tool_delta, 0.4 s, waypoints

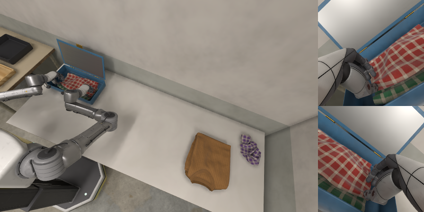R -441 1129 688, 7 98 19, 35 -20 91, 19, tips 16 33 134, 25 68 135, 7 68 135, -11 69 131. L -677 1129 781, 7 98 19, -36 20 -91, 18, tips 16 -34 134, 24 -67 135, 6 -68 135, -11 -68 131. Base. Camera 1982, 12 87 47, 99 -14 0

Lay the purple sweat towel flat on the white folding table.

R500499450509500500507t500495500i500505500m500504500r500505500 L500501451490500500508t500506500i500495500m500495500r500495500 B500500500
